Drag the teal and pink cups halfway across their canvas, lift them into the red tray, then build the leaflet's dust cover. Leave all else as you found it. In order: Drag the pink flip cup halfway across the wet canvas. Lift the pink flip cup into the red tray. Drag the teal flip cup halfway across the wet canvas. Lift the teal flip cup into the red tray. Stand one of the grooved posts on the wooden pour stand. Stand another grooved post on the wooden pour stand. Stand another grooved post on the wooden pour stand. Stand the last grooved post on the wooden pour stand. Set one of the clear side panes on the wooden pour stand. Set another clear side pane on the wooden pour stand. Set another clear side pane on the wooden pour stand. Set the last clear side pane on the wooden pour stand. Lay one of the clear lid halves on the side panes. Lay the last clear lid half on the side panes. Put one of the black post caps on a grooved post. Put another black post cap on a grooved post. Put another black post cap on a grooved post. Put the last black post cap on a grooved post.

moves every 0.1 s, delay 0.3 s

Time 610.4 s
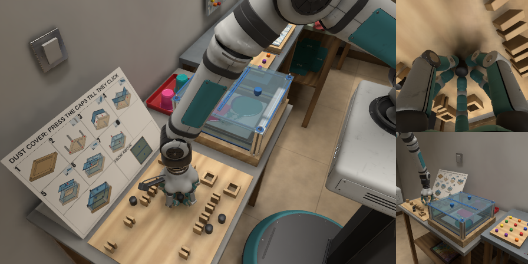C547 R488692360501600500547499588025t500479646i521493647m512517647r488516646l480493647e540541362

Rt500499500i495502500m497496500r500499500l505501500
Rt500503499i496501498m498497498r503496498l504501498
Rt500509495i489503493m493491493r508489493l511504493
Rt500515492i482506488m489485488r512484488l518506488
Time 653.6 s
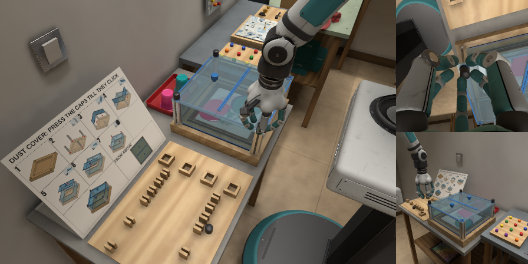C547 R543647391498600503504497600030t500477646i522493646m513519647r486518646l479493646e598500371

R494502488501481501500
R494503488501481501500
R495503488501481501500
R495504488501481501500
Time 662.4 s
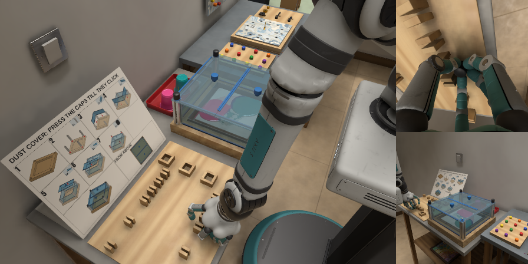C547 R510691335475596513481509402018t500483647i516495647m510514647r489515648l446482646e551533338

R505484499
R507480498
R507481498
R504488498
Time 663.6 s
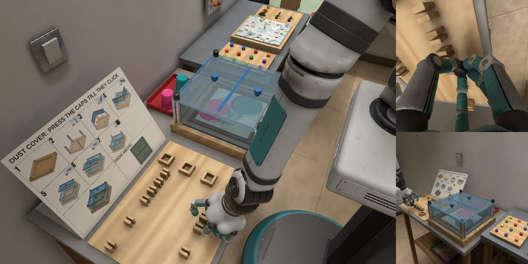C547 R512683334476596513481508402019t500482647i515495647m510514647r489515648l447483646e557525340

R504467526500502500500i500500499l505502500
R505462533500502500500l505502500
R505461538500502500500l505502500
R505463542500503500500l505502500
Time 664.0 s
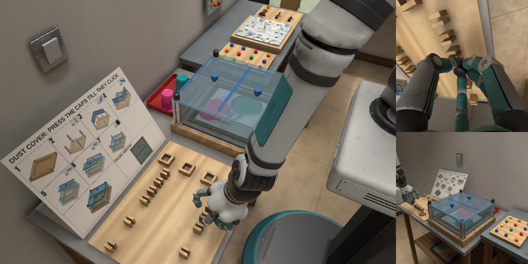C547 R513673341476596513480508402020t500481647i515495647m510513647r489515648l453485647e564517346

R506467544500503499500t500501499l505501500
R508470546500503499500l505501500
R510472548l505501500
R511474549501503500500l505502500
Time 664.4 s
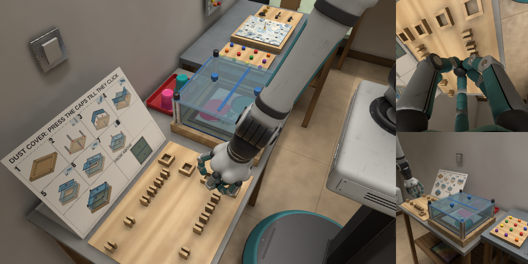C547 R515657358476596513476507403020t500482647i515495647m510513647r489515648l459487647e577507359

R512478550501503500500l504502500
R513482551500503499500l504502500
R515487552500504499500l505501500
R518492552501504499500l505501500
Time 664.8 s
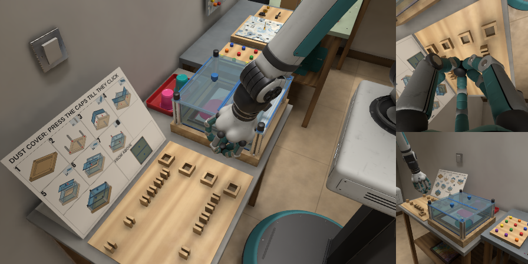C547 R520646382477596514472507404020t500481647i515495647m510513647r489515648l465489647e590501367

R520495552501503500500l505501500
R522496552501503500500l505502500
R526497551501504500500l505502500
R529499549500504499500l505502500
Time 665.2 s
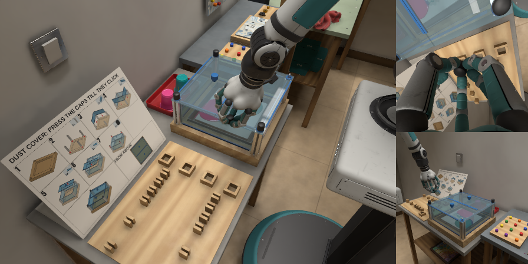C547 R526643401479597514467507406020t500481647i515495647m510513647r489515648l470490647e597500372

R532499547500504499500l505502500
R534500546501504499500l505502500
R536500545501503499500l505502500
R538501544501503499500l505502500
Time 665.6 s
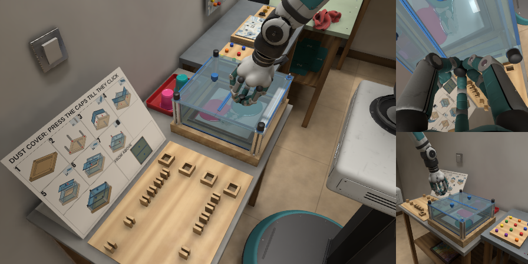C547 R538642422480597515462506408020t500482647i515495647m510513647r489515648l476492647e600500377

R540501541501504499500l505502500
R541501539501504499500t500502499i498501499m499498499r503496498l502500499
R543502537500503499500t500507497i491503495m494492495r507490494l509502495
R545503535500503499500t500513493i483506489m489485489r511483488l516505490
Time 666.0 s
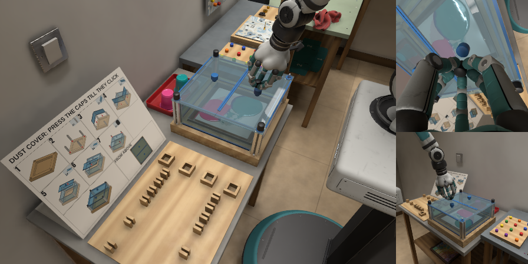C547 R556642442481597517456507411019t500482647i515495647m510513647r490515648l480494648e603500382

R545504533500503499500t500515491i479507486m487483486r513480485l520507487
R542504532501503499500i480507487m488484488r513481486l519506488
R534506526501503499500
R526508519l519505489
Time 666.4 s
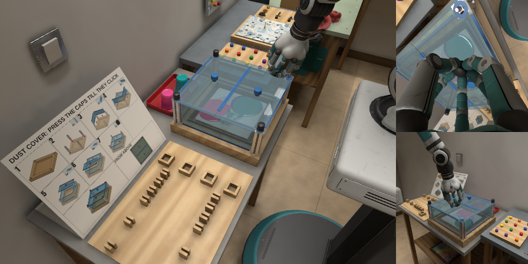C547 R572643455482597517452506412015t500483646i513495646m508511646r491513647l482494646e607501388

R516509511500501499500
R507507506t500510495i487505492m492490493r509486491l513503493
hold
Rm492489493
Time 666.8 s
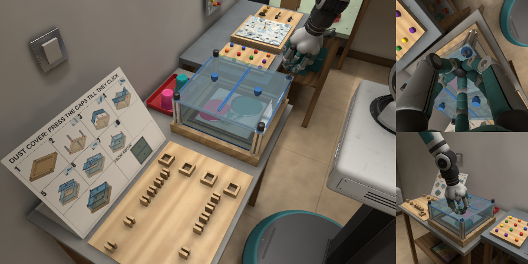C547 R583646464483597518450507414015t500483646i513495646m508511646r491513647l482494646e609503395

Rr509486491
R501500499
hold
hold
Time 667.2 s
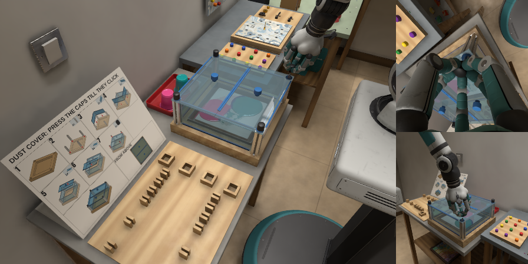C547 R584647464483597518450507414016t500483646i513495646m508511646r491513647l482494646e608504396

R500501499501500500500
R500503499
R500504499502500500500
R501504499
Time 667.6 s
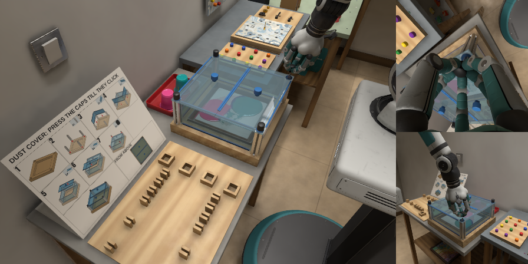C547 R584648464484597518450508414016t500483646i513495646m508511646r491513647l482494646e608504396

R501505499501500499500
R501505499
R500505499
R500504499
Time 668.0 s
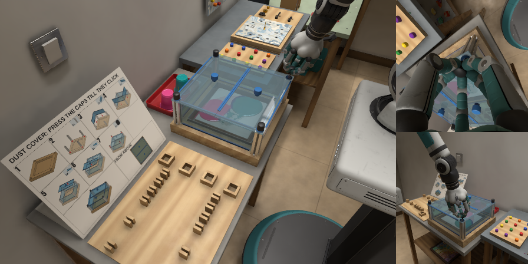C547 R584650464484597520450510414016t500483646i513495646m508511646r491513647l482494646e608504397

R500505499
R500506499t500512494i484504491m491487491r509484490l515504492
R500499500t500514492i483505489m491486490r511483488l517505490
Ri482506489m491486490r512483488l518506490
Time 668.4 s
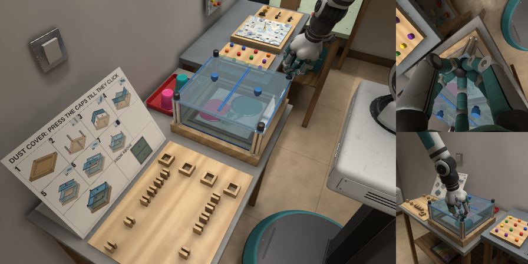C547 R584651464484597521450510414015t500483646i513495646m508511646r490513647l482494646e607505399

R500500500
Rt500515492
Rr511482488
hold
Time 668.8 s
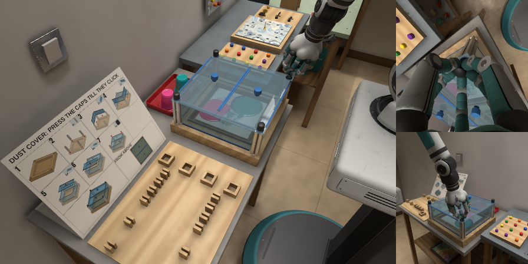C547 R584651464484597520450510414015t500483646i513495646m508511646r491513647l482494646e607505398

Rt500511494i487504492m494490494r508487492l514504493
R500501500
hold
R500502500t500513493i485505491m492488492r509485490l516504491
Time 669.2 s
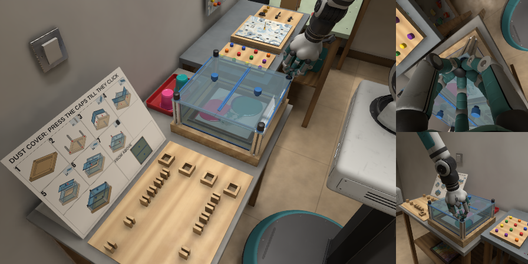C547 R584651464484597520450510414015t500483646i513495646m508511646r490513647l481494646e607505398

Rt500514492i483506489m491487491r511483489l518505490
Rt500516491i481506488m490485489r512482487l520506488
R501500499
hold
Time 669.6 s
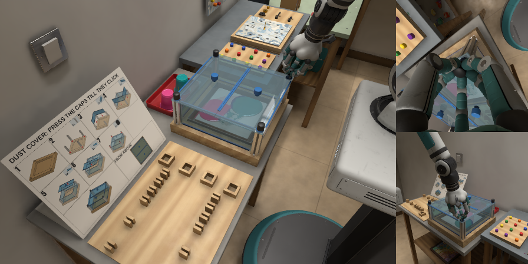C547 R584651464484597520450510414015t500483646i513495646m508511646r490513647l482494646e607505399

hold
R500499499t500511494i487504492m494490494r508487492l514503493
Rt500513493i485505491m493489493r509485491l516504492
R500501499t500512494i487504492m494490494r508487492l514503493
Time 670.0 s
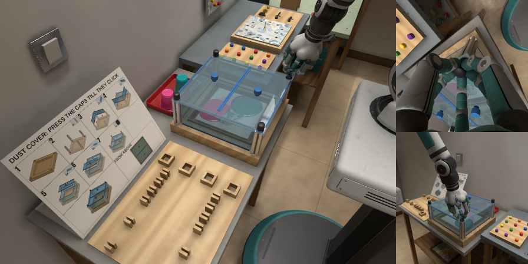C547 R584651464484597520450510414015t500483646i513495646m508511646r490513647l482494646e607505398

R500502500
R500502500
R500502501
hold
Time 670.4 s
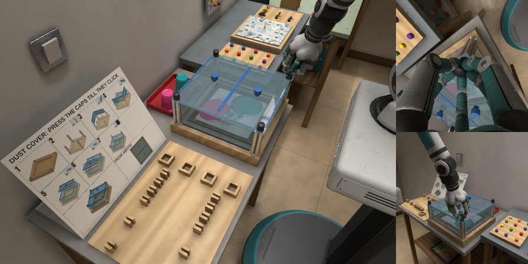C547 R583652464484597520450510414016t500483646i513495646m508511646r490513647l481494646e607505399

R500502500
R500502500
R500502500
R500502501
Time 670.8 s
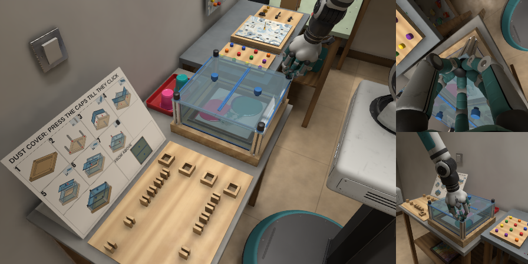C547 R583652464484597520450510414016t500483646i513495646m508511646r490513647l481494646e607505400

R500502501
R500502501
R500502500
R500502500
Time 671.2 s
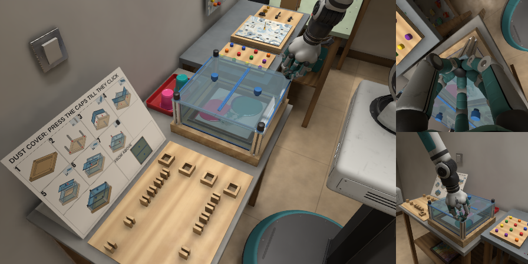C547 R583654464484597520450510414016t500483646i513495646m508511646r490513647l481494646e606506401

R500502500t500513493i485503492m493489493r508485491l515504492
R500503500499500500500t500514492i483504490m492488491r510484489l517505490
Rt500516491i482505489m491486490r511482488l519506489
R500503500t500516490i481505487m490486489r512482487l520506488
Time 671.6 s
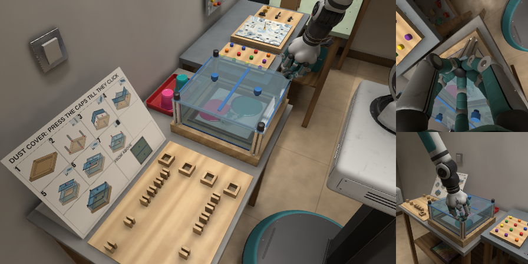C547 R583654465484597520450510414015t500483646i513495646m508511646r490513647l481494646e606506402

Rm491486490
Ri481505488
hold
R500500500
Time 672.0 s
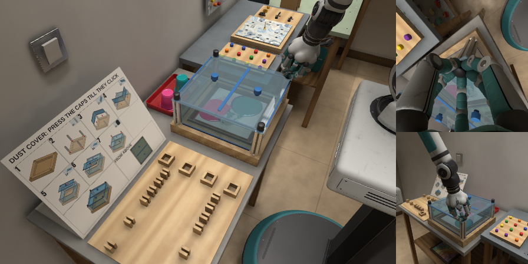C547 R583654465484597520450509414015t500483646i512495645m508511645r490513647l481494646e606506402

hold
hold
hold
hold
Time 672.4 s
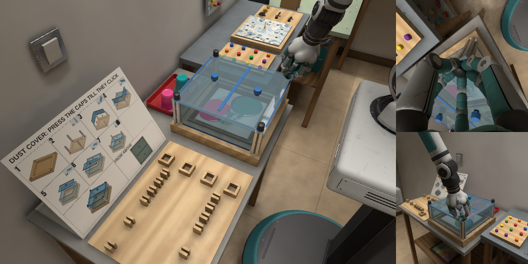C547 R583654465484597519450509414015t500483646i513495646m508511645r490513647l482494646e606506402

hold
R500502500
R501504500
R501506500
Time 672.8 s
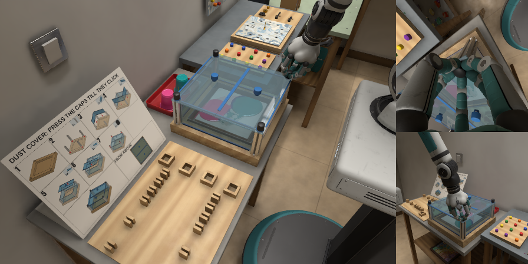C547 R583654465484597519450509414015t500483646i513495646m508511645r490513647l482494646e606506402

R500508500
R500509500
R500511499t500515492i482507488m489485488r514482486l520507488
R500513499
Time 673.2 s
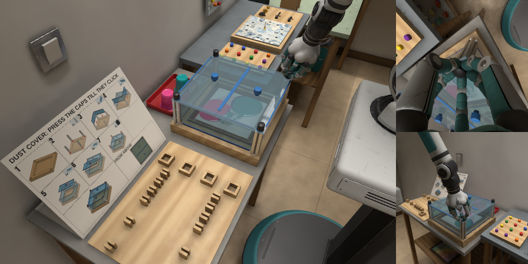C547 R583655465484597520450509414015t500483646i512495645m508511645r490513647l481494646e606506403

R499515500
R499515500
R500500502500500500500
R499500501499500500500
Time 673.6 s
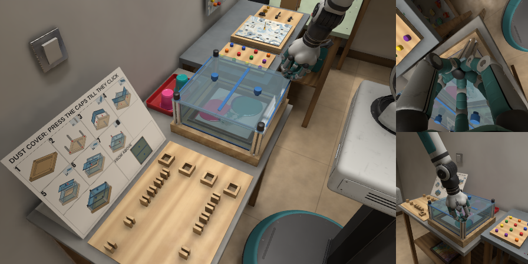C547 R583656464484597520450510414013t500483646i510494644m505510643r490512646l480494646e606507404

hold
hold
hold
hold
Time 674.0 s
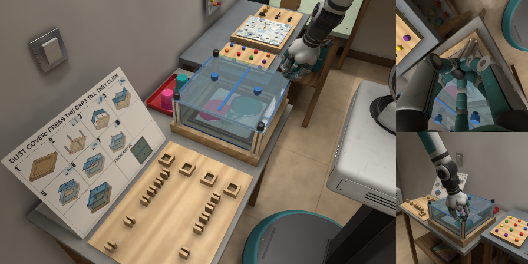C547 R583655465484597520450509414014t500483646i511494644m506510643r490512646l480494646e606507403

Rt500512494i487506492m493488493r511486490l517505491
R499501501t500505498i495502498m497495498r504494497l507502497
Rt500499500i500500501m500500499r500501500l499500500
R499500501i501500500m500500499
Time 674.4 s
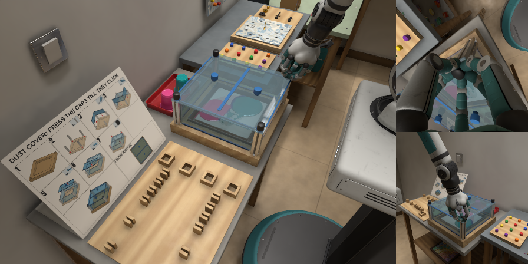C547 R583655465484597520450509414014t500483646i511494644m506510644r490512646l480494646e606507403

R499498501m500500499r500500499
R499493501t500499499i501500499m500501500r500500499l500500499
R500484499499500499500t500498499i502499499m501502500r499501499l498499499
R502474495498500498500t500494499i507498499m505506500r495506499l494498500
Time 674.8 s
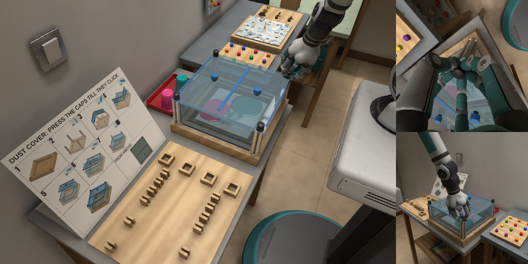C547 R583655465484597520450509414018t500481647i513494645m507512644r489514647l478494647e606507403

R506467490496500496500t500491501i513497501m509510502r493509500l491497501
R509464485493500495500t500489500i515497502m510512502r493511500l490496500
R511462483492500494500t500489500i514497502m509511502r493510501l489496500
R511461482492500494500t500489500i512497501m508510501r494510500l489496500
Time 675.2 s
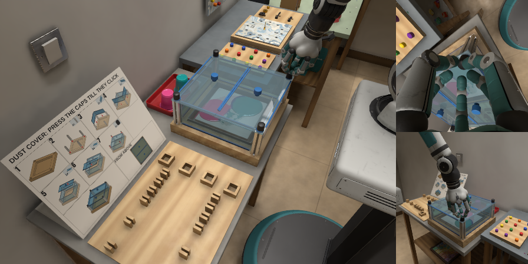C547 R584644462488598515450507414035t500473646i522491645m513519645r484521646l472492647e608503394

R510464483492500494500t500489501i512496501m508510501r493510501l489496501
R509470486493500494500t500493500r495507500l493497500
R507479490494500496500l497499500
R504486494496500498500t500499500l500500499
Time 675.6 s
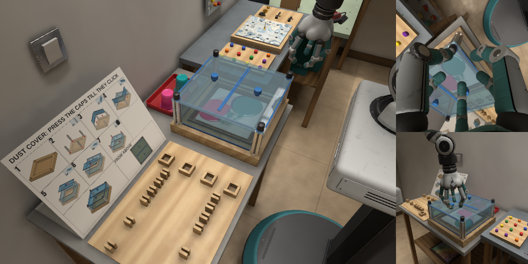C547 R589628454496600505450502413064t500459647i538488647m523532647r476532647l459487647e612499379

R502494497i501500500l502501500
hold
hold
hold
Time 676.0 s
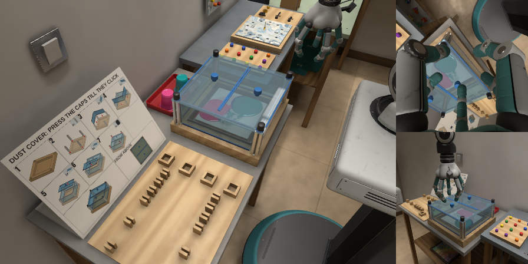C547 R591623452499600501450500413070t500457647i541486647m525534647r475535647l458486646e613498375

hold
hold
R500500499
hold
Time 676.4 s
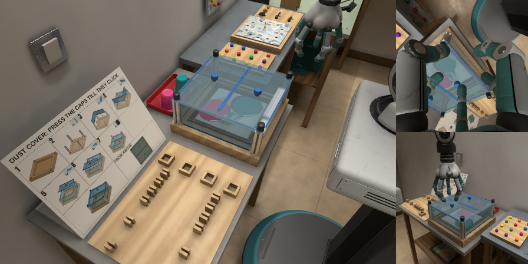C547 R590623452499600500450500413070t500457647i541487647m525535647r475535647l459487647e613498375

R500500500
hold
R500500500
hold
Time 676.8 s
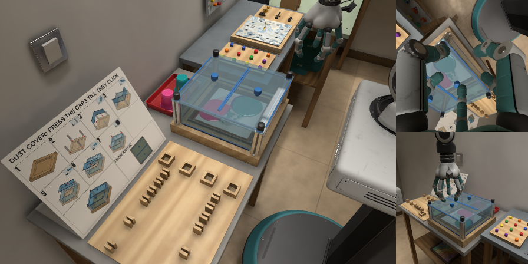C547 R590624452499600500451500413070t500457647i541487647m525535647r475535647l459487647e613498375

hold
hold
hold
hold
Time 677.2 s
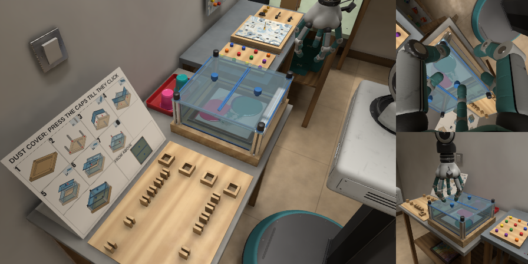C547 R590624452499600500451500413070t500457647i541487647m525535647r475535647l459487647e613498375

hold
hold
hold
hold
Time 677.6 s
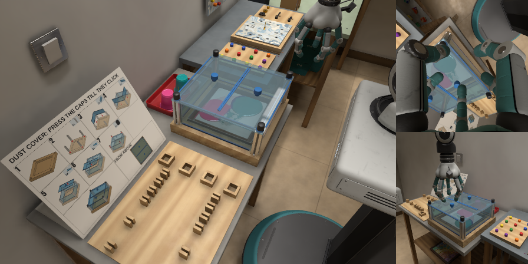C547 R590624452499600500450500413070t500457647i541487647m525535647r475535647l459487647e613498375

hold
hold
hold
hold
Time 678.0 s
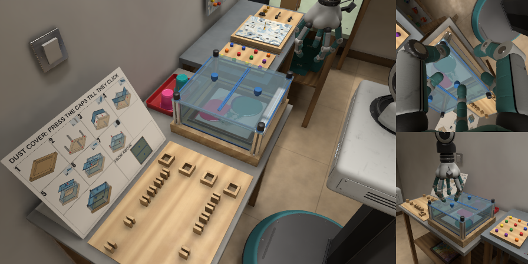C547 R590624452499600500450500413070t500457647i541487647m525535647r475535647l459487647e613498375

hold
hold
hold
hold
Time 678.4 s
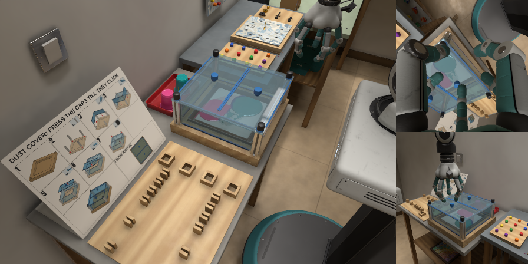C547 R590624452499600500450500413070t500457647i541487647m525535647r475535647l459487647e613498375

done
